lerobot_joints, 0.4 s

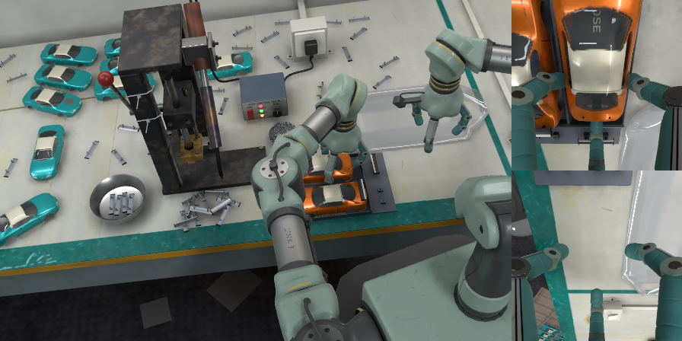R joints 93 44 -89 99 -125 114 -118, 508 -239 133, 0 0 -100, 71 -70 0, 78, tips 0 -47 147, 41 23 147, -41 24 146. L joints 81 -4 -88 53 -137 110 37, 583 -36 31, 2 7 -100, 96 27 3, 72, tips 0 46 146, 41 -23 146, -34 -20 146. Torso joints 261. Base. Camera -247 322 1192, 61 -11 -79, -32 -94 -11
{"right_j1.pos": 93.2, "right_j2.pos": 44.2, "right_j3.pos": -88.7, "right_j4.pos": 99.2, "right_j5.pos": -124.7, "right_j6.pos": 113.7, "right_j7.pos": -117.5, "right_grip.pos": 55, "right_thumb_x.pos": 0.0, "right_thumb_y.pos": -46.5, "right_thumb_z.pos": 146.5, "right_index_x.pos": 40.6, "right_index_y.pos": 23.3, "right_index_z.pos": 146.7, "right_middle_x.pos": -40.7, "right_middle_y.pos": 23.5, "right_middle_z.pos": 146.4, "left_j1.pos": 81.5, "left_j2.pos": -3.7, "left_j3.pos": -87.5, "left_j4.pos": 52.9, "left_j5.pos": -137.1, "left_j6.pos": 109.6, "left_j7.pos": 36.8, "left_grip.pos": 51, "left_thumb_x.pos": 0.0, "left_thumb_y.pos": 46.3, "left_thumb_z.pos": 146.3, "left_index_x.pos": 40.8, "left_index_y.pos": -23.1, "left_index_z.pos": 146.3, "left_middle_x.pos": -33.9, "left_middle_y.pos": -19.7, "left_middle_z.pos": 145.9, "t1.pos": 260.7, "forward.pos": 0.0, "left.pos": 0.0, "turn_left.pos": 0.0}

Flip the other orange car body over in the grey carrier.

{"right_j1.pos": 93.2, "right_j2.pos": 44.2, "right_j3.pos": -88.7, "right_j4.pos": 99.2, "right_j5.pos": -124.7, "right_j6.pos": 113.7, "right_j7.pos": -117.6, "right_grip.pos": 55, "right_thumb_x.pos": 0.0, "right_thumb_y.pos": -46.5, "right_thumb_z.pos": 146.5, "right_index_x.pos": 41.2, "right_index_y.pos": 23.1, "right_index_z.pos": 146.7, "right_middle_x.pos": -41.1, "right_middle_y.pos": 23.3, "right_middle_z.pos": 146.4, "left_j1.pos": 81.4, "left_j2.pos": -3.8, "left_j3.pos": -87.6, "left_j4.pos": 52.7, "left_j5.pos": -137.1, "left_j6.pos": 109.5, "left_j7.pos": 36.7, "left_grip.pos": 55, "left_thumb_x.pos": 0.0, "left_thumb_y.pos": 50.2, "left_thumb_z.pos": 146.6, "left_index_x.pos": 44.1, "left_index_y.pos": -24.9, "left_index_z.pos": 146.8, "left_middle_x.pos": -37.4, "left_middle_y.pos": -21.5, "left_middle_z.pos": 146.1, "t1.pos": 260.7, "forward.pos": 0.0, "left.pos": 0.2, "turn_left.pos": 0.0}
